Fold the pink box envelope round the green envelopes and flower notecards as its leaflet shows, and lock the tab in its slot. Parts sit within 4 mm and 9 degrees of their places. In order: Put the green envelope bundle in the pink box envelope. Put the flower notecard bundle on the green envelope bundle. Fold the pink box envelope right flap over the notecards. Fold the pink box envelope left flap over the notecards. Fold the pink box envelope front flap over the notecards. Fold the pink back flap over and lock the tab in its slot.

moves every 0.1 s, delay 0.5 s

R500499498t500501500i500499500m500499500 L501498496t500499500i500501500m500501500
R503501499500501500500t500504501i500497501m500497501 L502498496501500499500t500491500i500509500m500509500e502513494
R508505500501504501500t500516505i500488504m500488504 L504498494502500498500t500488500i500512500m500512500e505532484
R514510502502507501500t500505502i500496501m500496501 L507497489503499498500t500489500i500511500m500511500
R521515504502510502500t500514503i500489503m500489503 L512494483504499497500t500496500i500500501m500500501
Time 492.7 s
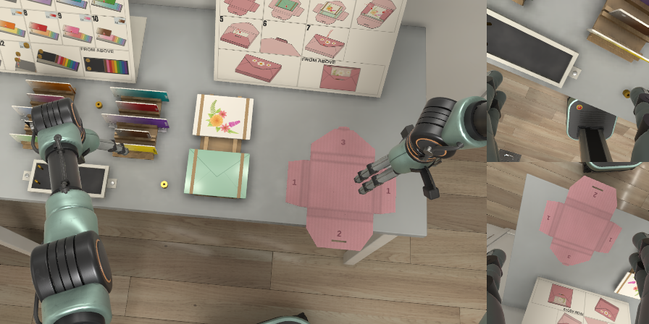C572 R574754327500600500405500470126t500425646i512574647m488574647e603625301 L418792344500600500595500530126t500575645i512426647m488426647e440703274

R527519506502512502500t500495498i500504499m500504499 L515493481505499495500t500490502i500508501m500508501
R533524507503515503500t500506501i500496501m500496501 L518494479506498493500t500501499i500503499m500503499
R536526509504517503500t500493498i500505498m500505498 L519493479507498493500t500500499i500502499m500502499
R538529510504519503500t500492497i500505497m500505497 L520493476508498492500t500499500i500501500m500501500
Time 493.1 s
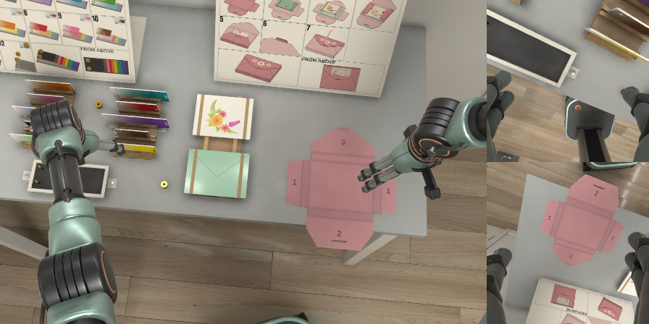C572 R576755327499600501404499473116t500434649i512567649m488567649e606627301 L418792344502600501595498530111t500565646i512436647m488436647e441709271

R538529510504519502500 L520493476508498492500t500482501i500513501m500513501
R538529510504519502500 L520494476507498492500t500499500i500501500m500501500
R538529511504519503500 L520494476507498492500i500497499m500497499
R539529511504519503500 L520494476508499492500
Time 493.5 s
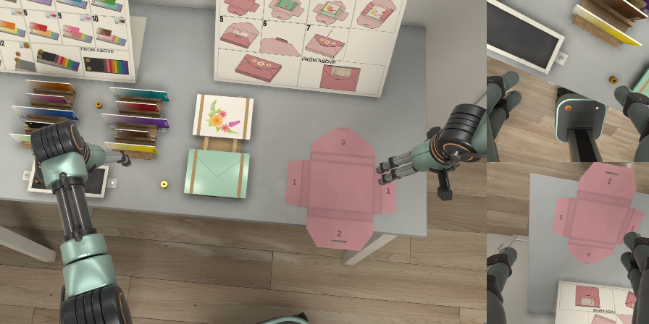C572 R587764330495600504400496491110t500437649i512565650m488565650e621638298 L425790337509599509594489532101t500560646i512442647m488442647e444727257

R538529510504519503500 L520494477508499492500t500504499
R537528509503519503500 L520494477507498492500
R529521507503515502500 L520494477507498492500i500499500m500499500
R514508504 L513496483505499494500
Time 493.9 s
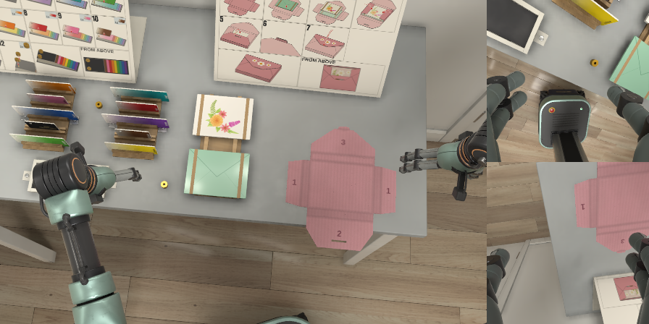C572 R603777335493599511402491518124t500429646i512570647m488570647e633651293 L434787327518596520591476533090t500553647i512447648m488447648e447738242

L505498492
R499498500 L500499498
R499499499
hold
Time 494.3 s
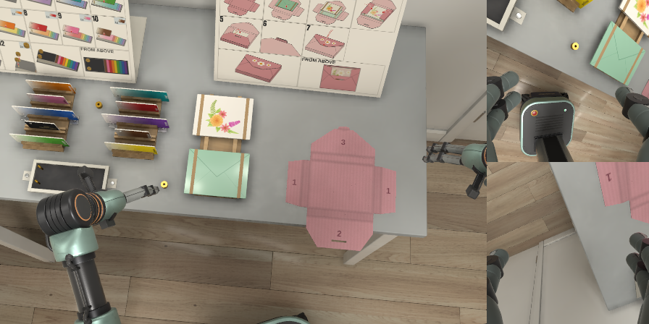C572 R619789340492598517411486543125t500428646i512570647m488570647e633659295 L443785318527591531587463532100t500559646i512442647m488442647e450745227

hold
hold
hold
L499498497
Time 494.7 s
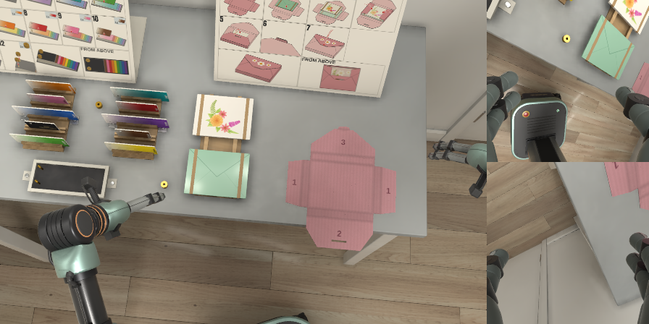C572 R621790341493598519412485546125t500428646i512570647m488570647e632661296 L445784316531589534586459531101t500559646i512442647m488442647e450747221

hold
hold
hold
hold
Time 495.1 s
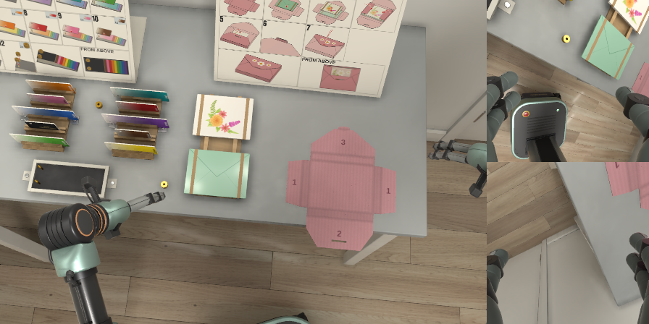C572 R621790341493598518412485545125t500428646i512570647m488570647e632661297 L445784316531589534586459531101t500560646i512442647m488442647e450747221

R499498499501501501500
R499497499
R500496499502501502500
R500496499503502503500
R500496500504503505500
R499495500504503505500
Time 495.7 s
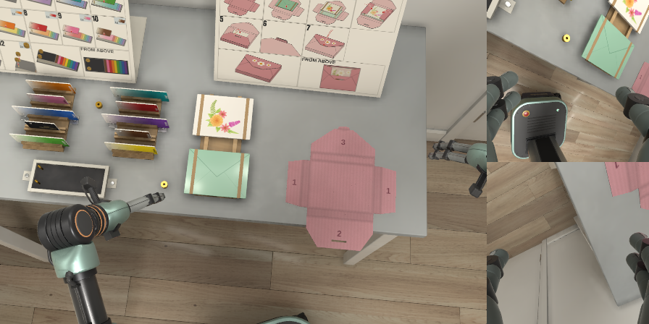C572 R621790341493598518412485545125t500428646i512570647m488570647e632661297 L445784315531589534586459531101t500560646i512442647m488442647e450747221

R499494501505503506500
R499494502506504506500
R500493502507505507500
R499493503508506508500
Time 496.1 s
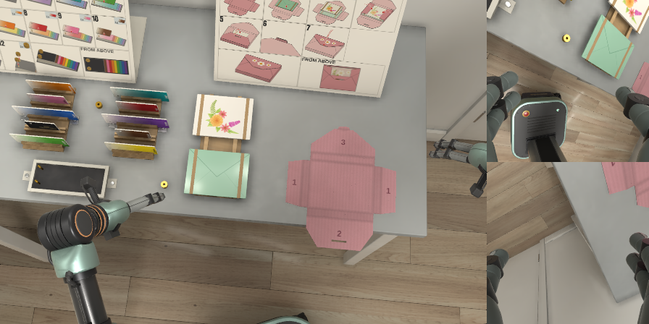C572 R621790341490597521414481547125t500428646i512570647m488570647e634661294 L445784315531589534586458531101t500560646i512442647m488442647e450747221

R499493503508506508500
R499493504509506508500
R499492504510507509500
R499492505511508509500
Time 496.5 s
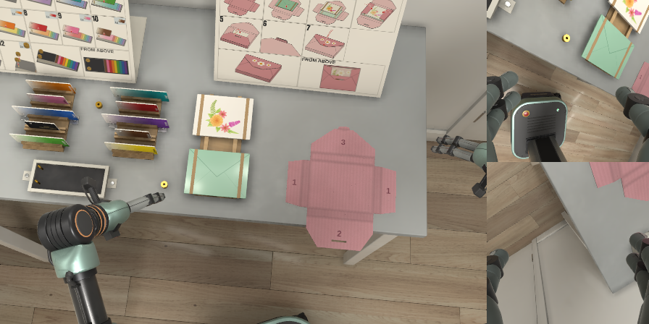C572 R621788343484595528418471549125t500428646i512570647m488570647e639663289 L445784315531589534586458531101t500560646i512442647m488442647e450747221

R499493505511509509500
R498494505512510508500
R498495505512511508500
R498495505512511507500e505531468
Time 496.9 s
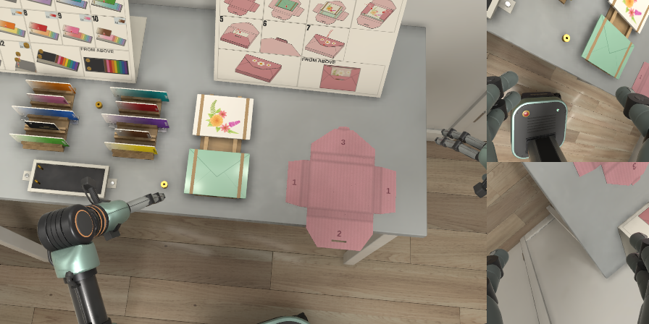C572 R620786345477589540426457552125t500428646i512570647m488570647e645667279 L445784315531589534586458531101t500560646i512442647m488442647e450747221

R499496506512513507500
R499497507512515507500
R500500507511517506500
R502501508510517503500
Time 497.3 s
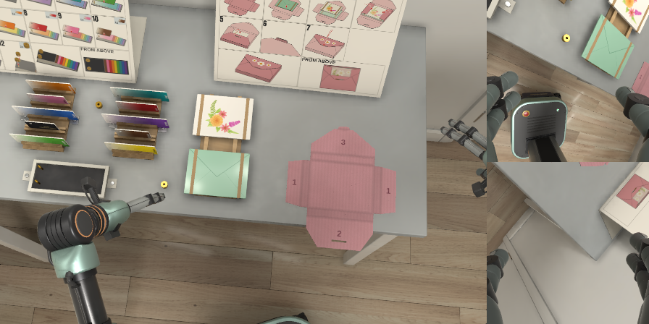C572 R620784348472578556439441552125t500428646i512570647m488570647e650676267 L445784315531589534586459531101t500560646i512442647m488442647e450747221

R503503507509520502500
R504505506507522501500 L499500499
R504507503504524501500
R502510500501524501500
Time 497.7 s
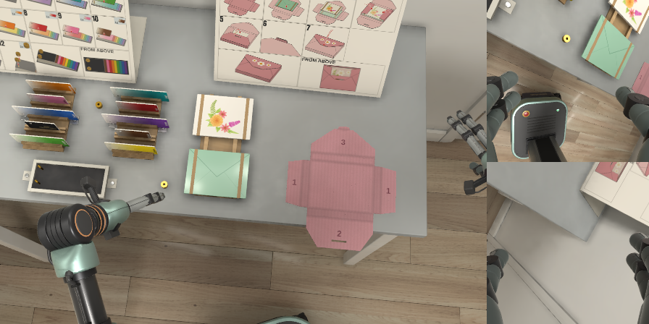C572 R620782351477565572455427552125t500428646i512571647m488571647e652689254 L445784315531589534586459531101t500560646i512442647m488442647e450747221

R498513496499525502500
R493514493496523502500
R486516490494522503500
R478517488491521504500
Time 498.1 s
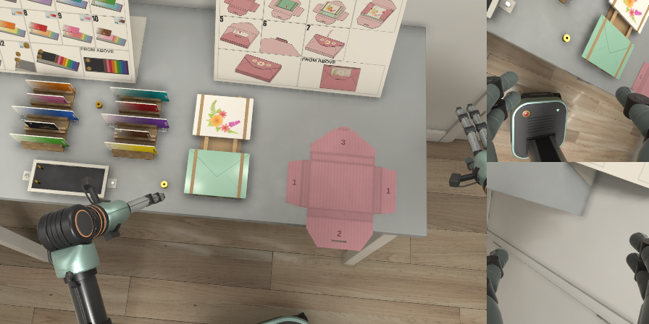C572 R622784355496555583472419552125t500428646i512571647m488571647e646707244 L445784315531589534586459531101t500560646i512442647m488442647e450747221

R470517486489519506500
R463516485488516507500
R458513484487513508500
R452511483485511509500
